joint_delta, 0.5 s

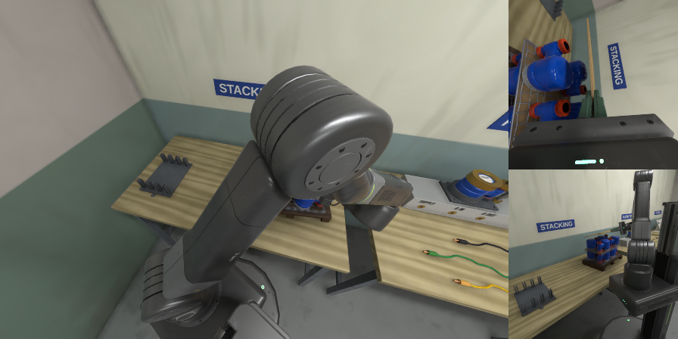R joints 125 42 79 74 94 -24, -42 -488 315, 90 -38 -20, 12 -23 97, 3. Torso joints 443. Base. Head -53 49. Camera -125 -64 750, 40 -52 -76, -80 -60 0

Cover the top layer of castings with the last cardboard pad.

R500511503500495483497 B500500500
